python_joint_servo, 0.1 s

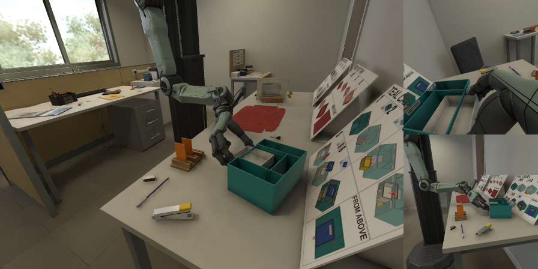R joints -78 7 85 -50 -56 126, 341 569 849, 21 74 -64, 96 -27 0, 90, tips 19 -1 149, 31 108 150, 8 109 150, -13 52 68. Torso joints 686. Base. Camera 820 756 1154, -75 -52 -41, -55 84 -7
arm.servo_j([-1.356, 0.125, 1.492, -0.873, -0.985, 2.199])
arm.gripper.move(0.090)
arm.move_thumb(0.019, -0.001, 0.149)
arm.move_index(0.031, 0.108, 0.150)
arm.move_middle(0.008, 0.109, 0.150)
arm.move_ring(-0.013, 0.052, 0.068)
torso.move(0.686)
base.move(0.000, 0.000, 0.000)

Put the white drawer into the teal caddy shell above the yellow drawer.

arm.gripper.move(0.093)
arm.move_thumb(0.019, -0.003, 0.149)
arm.move_index(0.031, 0.110, 0.150)
arm.move_middle(0.008, 0.110, 0.150)
